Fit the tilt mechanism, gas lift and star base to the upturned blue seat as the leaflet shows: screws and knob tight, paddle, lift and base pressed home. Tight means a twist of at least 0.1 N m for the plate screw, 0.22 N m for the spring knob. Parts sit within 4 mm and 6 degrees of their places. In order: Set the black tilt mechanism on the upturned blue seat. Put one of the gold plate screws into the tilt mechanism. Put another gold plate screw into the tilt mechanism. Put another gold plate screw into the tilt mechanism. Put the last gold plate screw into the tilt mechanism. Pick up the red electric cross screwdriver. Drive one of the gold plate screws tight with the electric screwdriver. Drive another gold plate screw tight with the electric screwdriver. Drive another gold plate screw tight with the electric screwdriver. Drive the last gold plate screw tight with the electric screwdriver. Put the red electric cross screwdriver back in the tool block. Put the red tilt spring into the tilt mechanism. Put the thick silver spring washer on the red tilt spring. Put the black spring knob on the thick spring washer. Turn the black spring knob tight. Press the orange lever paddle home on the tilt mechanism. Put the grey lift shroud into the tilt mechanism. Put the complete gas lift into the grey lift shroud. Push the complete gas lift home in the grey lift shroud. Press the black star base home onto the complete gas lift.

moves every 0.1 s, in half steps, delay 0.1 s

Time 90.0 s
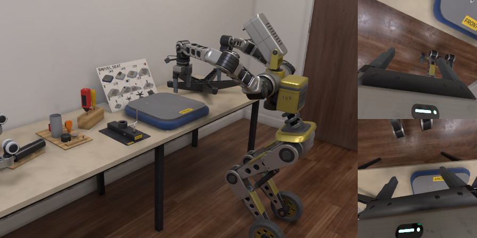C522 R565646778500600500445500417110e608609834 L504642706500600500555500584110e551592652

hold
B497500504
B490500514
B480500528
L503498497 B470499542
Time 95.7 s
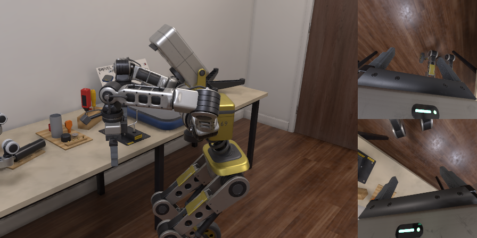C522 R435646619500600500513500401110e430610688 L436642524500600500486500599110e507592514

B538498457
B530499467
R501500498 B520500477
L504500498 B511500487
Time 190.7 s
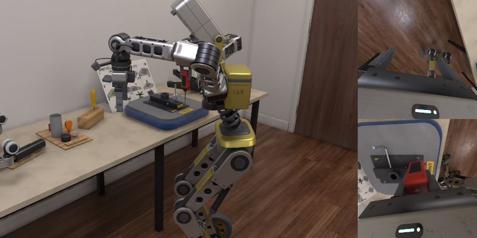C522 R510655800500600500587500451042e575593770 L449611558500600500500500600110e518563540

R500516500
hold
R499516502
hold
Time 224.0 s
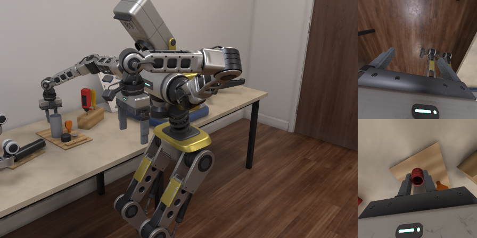C522 R327695729500600500584500554030e393611721 L465611495500600500441500580110e532562521

R538418557498516499500
R538418557498516499500
R538418557500518500500e551468533
R538418557500518500500
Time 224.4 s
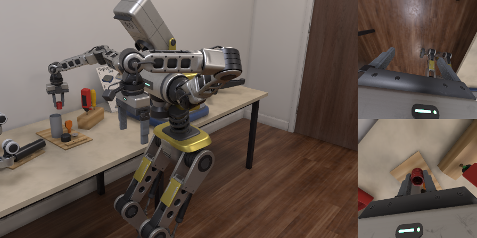C522 R335677742500600500590500543030e404602730 L465611495500600500441500580110e532562521

R541420557500518500500
R543424554501518498500
R552432550500518500500
R559440548500518500500
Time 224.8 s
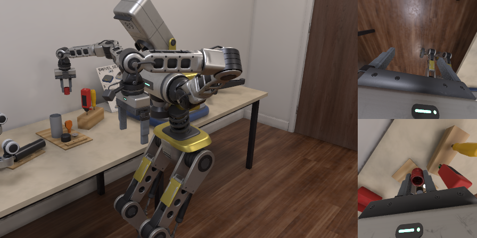C522 R345660754500600500595500530030e414596735 L465611495500600500441500580110e532562521

R568448546498518499500e562478517
R578456541498518499500
R588466539500518500500
R593472536500516500500
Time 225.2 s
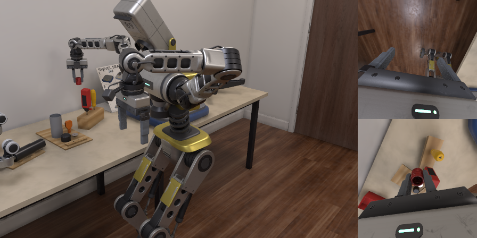C522 R362650764500600500599500516030e429590738 L465611495500600500441500580110e532562521

R593476533500516500500
R587478531498516499500
R564484524498512499500e552494498
R539490516501508498500
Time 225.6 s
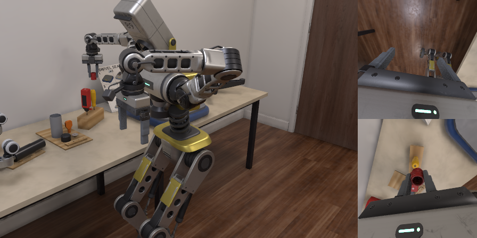C522 R380645771499600500600501505030e444587739 L465611495500600500441500580110e532562521

R516496506
R504498501
R500500500
hold
B500500501
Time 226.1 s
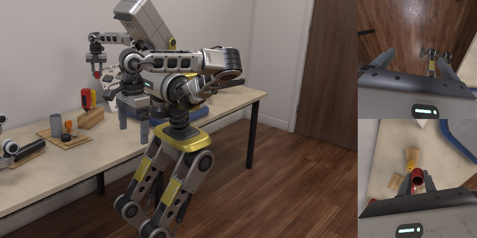C522 R382645772500600500600500503030e446586739 L465611495500600500441500580110e532562521

B500500510
B501500527
R498498499 L501500498 B503500544
R497498497 B504500556
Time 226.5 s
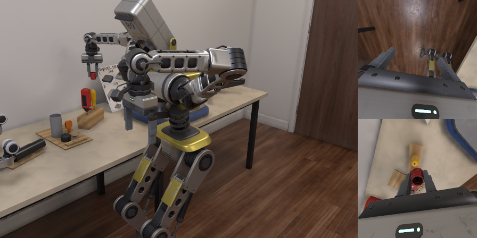C522 R371645763500600500599500511030e438586735 L475610494500600500435500576110e540562525

L501502498 B504500561
R500500497 L503500500 B503500558
L502500501 B503500549
R502500501 B502501535
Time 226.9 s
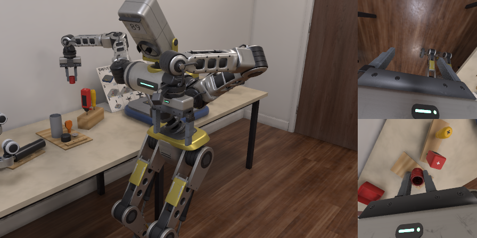C522 R348645739500600501596500528030e419586724 L498611493500600500423500563110e556563535

R500500503 L497500500 B501501517
R502498504 B506500501
R502500504 B519499491
B534499486
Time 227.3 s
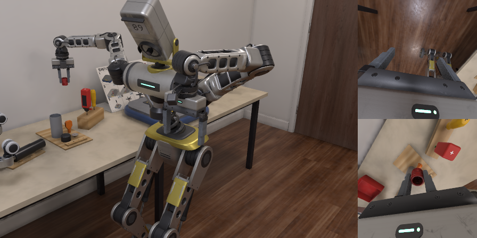C522 R345645735500600500595500530030e415586720 L498610491499600500421500562110e556563533

B546499483
B554499481
L498500499 B557499480
B555500480
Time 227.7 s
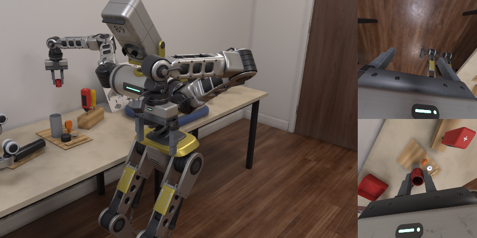C522 R336645725500600500597500525030e406586706 L476611472500600500425500566110e536562512

B548500483
B537499487
B523499491
B508500495
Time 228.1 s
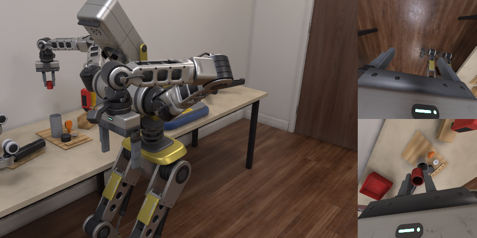C522 R329645718500600501598500520030e399586696 L458611459500600500428500569110e520562496

B498500493
R503498500499500502500 B492500483
R500500500 B489500469
R502500501 L499500502 B486501457
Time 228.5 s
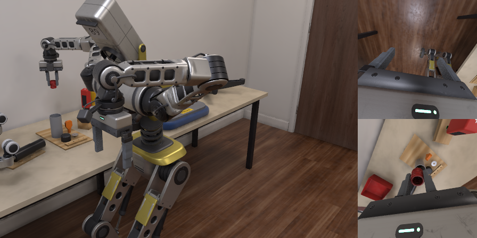C522 R338645726500600500599500515030e406586701 L453611461500600500432500573110e516562495

R503498503 L499500502 B484501448
R503498503 B481501440
L497500500 B479501433
R502500501 B477502428
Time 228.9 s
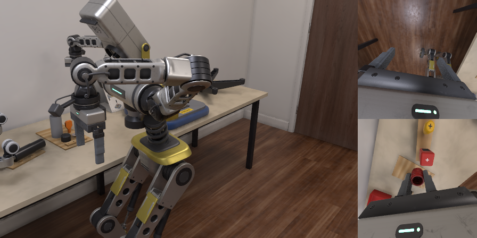C522 R370645751500600500600500497030e432586714 L435611470500600500446500584110e503562491

B476502425
B475502424
B476502425
R500500500 B477501429
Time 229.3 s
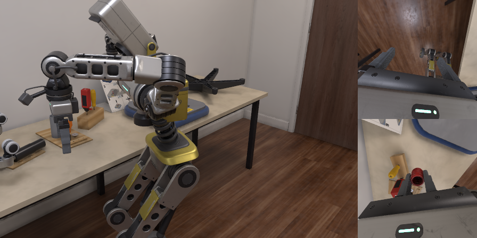C522 R417645774500600500597500474030e469586723 L415611485500600500467500594110e486562490

B479501435
B481501442
B484501450
R498498499 L501500498 B488501460
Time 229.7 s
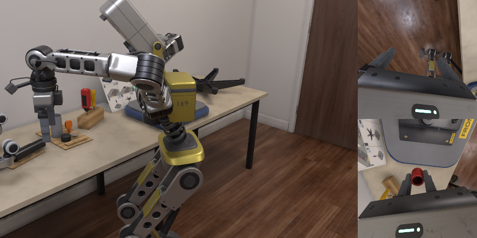C522 R457645784500600500590500457030e498586724 L402611500500600500484500599110e473562492

B491500472
R496498499 B495500484
R496500499 L501500498
hold
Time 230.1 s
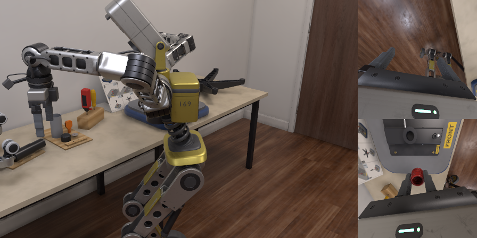C522 R469645785500600500588500452030e507586724 L399610505500600500490500600110e469562493

L500502497
hold
hold
hold
R511506502
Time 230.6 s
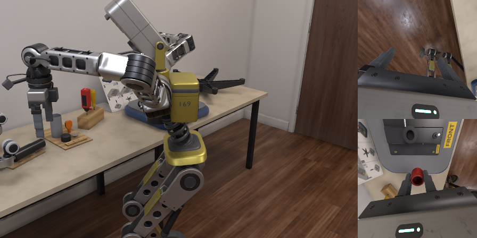C522 R468645785500600500588500452030e507586724 L399611505500600500490500599110e470562493

R526516504
R550530506
R570540511
R583546514
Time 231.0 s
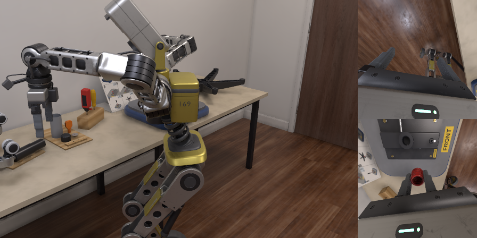C522 R478651786500600500588500452030e510589722 L399611505500600500490500599110e470562493

R586550514
R580552511e519534493
R569552509e515536495
R543546505e507530501
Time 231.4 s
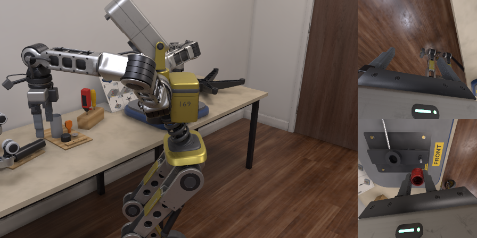C522 R496663789499600500588501452030e514596721 L399611505500600500490500599110e470562493

R516536503
R502520501
hold
hold
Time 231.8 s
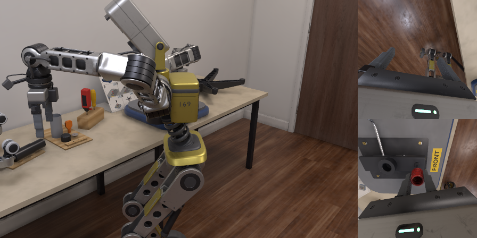C522 R498668790500600500588500452030e515599721 L399611505500600500490500599110e470563493

hold
R500498500
hold
R500498500
R497498500
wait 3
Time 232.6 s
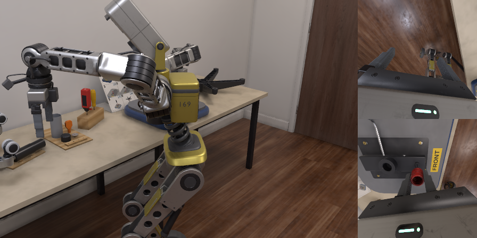C522 R497668790500600500588500452030e514599721 L399611505500600500490500599110e470563493

R500510500
R497520500
R496534502
R499544502
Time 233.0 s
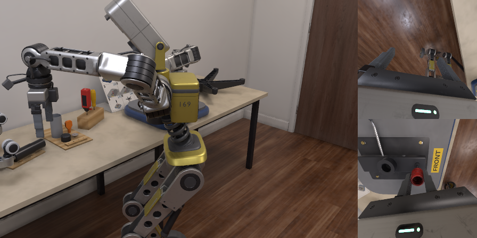C522 R497672790500600500588500452030e514601722 L399611505500600500490500599110e470563493

R500550500
R500548500
R500540500
R500530500
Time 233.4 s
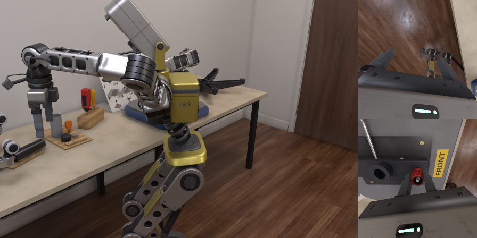C522 R497682790500600500588500452030e513606723 L399611505500600500490500599110e470563493

R500520500
R500510500
R500504500
hold
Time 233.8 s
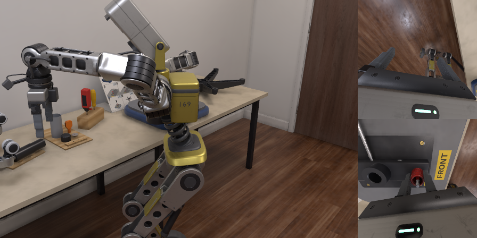C522 R497685790500600500588500452030e512607723 L399611505500600500490500599110e470563493

hold
R500502500500500500516
hold
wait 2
R500496500
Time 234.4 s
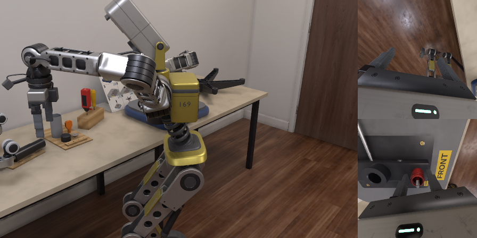C522 R497685790500600500588500452046e512607723 L399611505500600500490500599110e470563493

R500488500
R500474500
R500458500e508486494
R495452496e511482491
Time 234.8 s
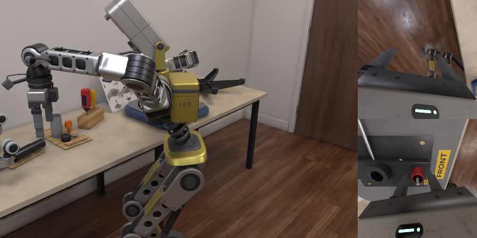C522 R497681790500600500588500452046e513605722 L399611505500600500490500599110e470563493

R485458487499500502500e509474492
R467472474496502502500
R445490460495502503500
R430504450493502505500
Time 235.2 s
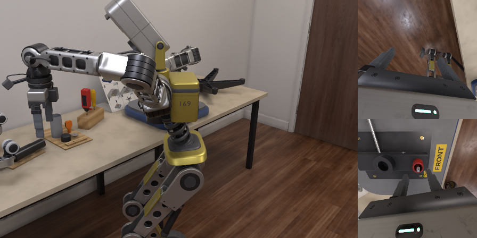C522 R491673786499600499587500451046e515600720 L399611505500600500490500599110e470562493

R421512442493502505500
R416516438492502503500e500502500
R416518435490502505500
R416518438492500506500
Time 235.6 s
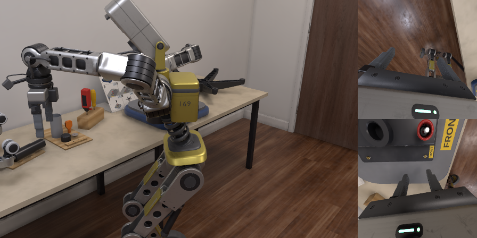C522 R474676772496600493587500450046e515599720 L399611505500600500490500599110e470563493

R416516438492500506500
R416516438492502506500e481504515
R415516437493502505500e480510517
R415516437492502503500e473514522
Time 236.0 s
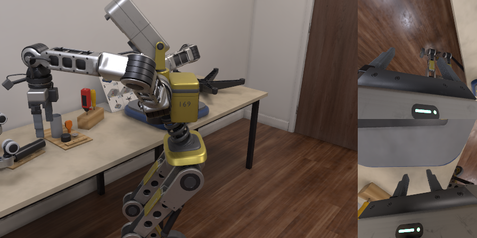C522 R456680758492599488586501449046e512599723 L399611505500600500490500599110e470563493

R416516438490502505500
R416518438492502506506
R416516438492502506500
R416516438492502506500e456516526
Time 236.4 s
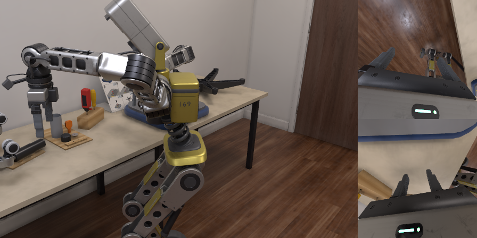C522 R437684744488598482585501448052e503601729 L399611505500600500490500599110e470563493

R416516438493502505500e448520526
R416516438493502505500e442516527
R416516438492502506500e437514524
R415514437492500506500e431512525
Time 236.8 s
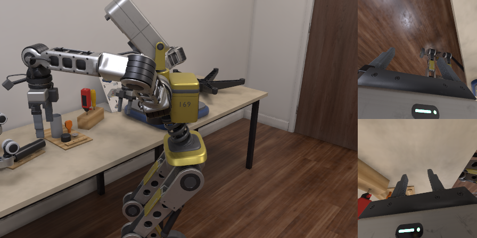C522 R419687730485596477584500446052e490605734 L399610505500600500490500599110e470562493

R418516436492500503500
R415516439492502506500
R416516441492502506500
R415516445493502505500
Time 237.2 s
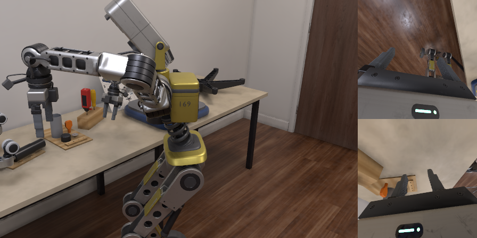C522 R400691716481594471584500446052e473607738 L399611505500600500490500599110e470562493

R412514452493502505500
R408514465492502506500
R404514480492502506500
R403512493493502505500
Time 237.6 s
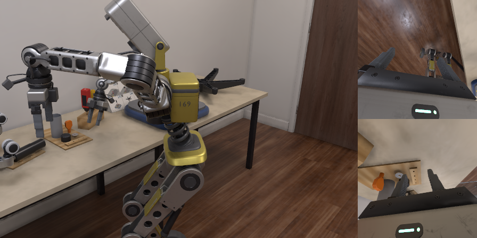C522 R381694706477591465583500445052e452609736 L399611505500600500490500599110e470562493

R404510501493502505500
R419510504495502506500e430508477
R446508504
R470502503499500502500
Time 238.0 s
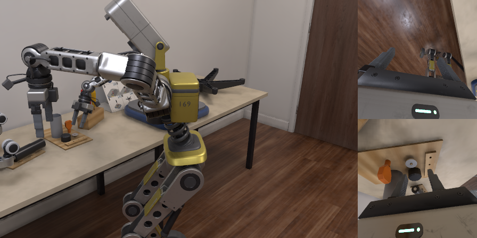C522 R362697706474589462583500444052e437611731 L399611505500600500490500599110e470563493

R490502502499500502500
R497500500
hold
hold
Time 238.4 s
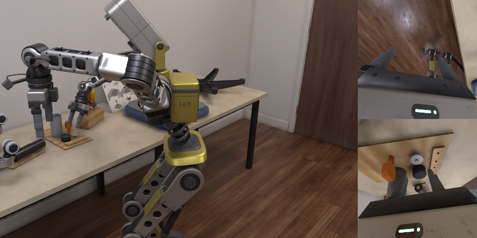C522 R359697706473588461583500444052e436612731 L399611505500600500490500599110e470563493

R504516498
R507532498
R507544498
R503546500
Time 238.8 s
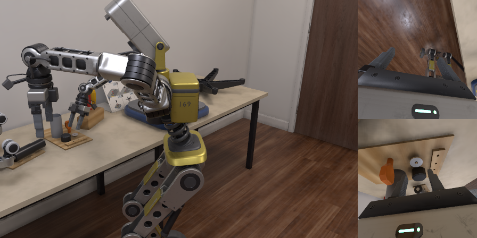C522 R360702706473588461583500444052e434614730 L399611505500600500490500599110e470563493

R500538500
R500526500
R500514500
R500508500
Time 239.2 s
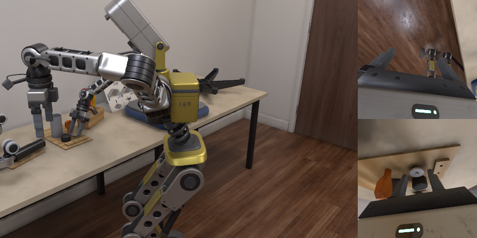C522 R360709706473588461583500444052e432617728 L399611505500600500490500599110e470563493

hold
hold
R500500500500500500460
R500500500500500500460
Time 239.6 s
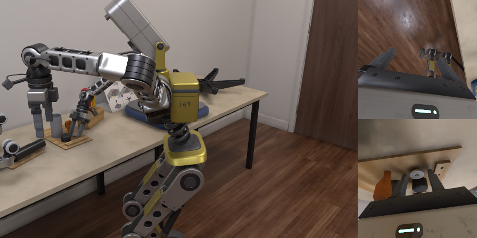C522 R360710706473588461583500444052e432617728 L399611505500600500490500599110e470563493

R500500500500500500460
R500500500500500500490
R500500500500500500490
R500500500500500500490
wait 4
R503486500
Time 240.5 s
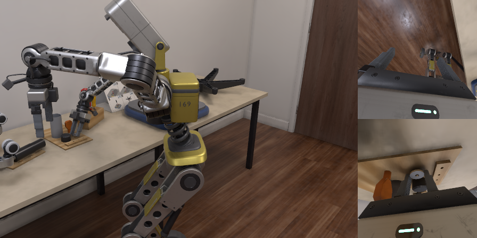C522 R360710706473588461583500444034e432617728 L399611505500600500490500599110e470563493

R508470499500502500500
R538466499500506500500
R569472497500510500500
R589476498500514500500
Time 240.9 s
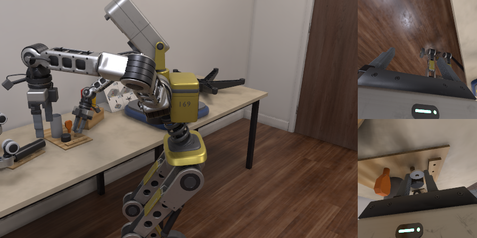C522 R368703706471588463580501440034e442612733 L399611505500600500490500599110e470563493

R595476500498516499500
R594478510498514499500
R592478522498514499500
R588478536500514500500
